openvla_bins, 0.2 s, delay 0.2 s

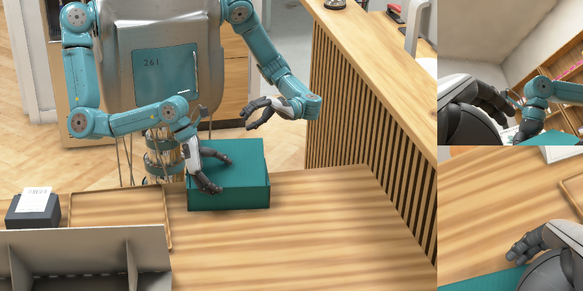R 10 80 1806, 80 45 39, -32 88 -35, 70, tips 18 6 126, 21 89 126, 4 93 126. L 85 -69 1922, -81 58 -11, 26 52 82, 50, tips 15 -20 124, 21 -86 126, 4 -84 125. Base. Camera 1913, -1 -85 -52

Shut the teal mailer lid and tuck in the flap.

128 128 128 128 128 128 199 128 126 128 128 129 127 128 129 128 108 135 125 142 113 129 127 128 128 128 128 128 128 128 128 128 128 128 128
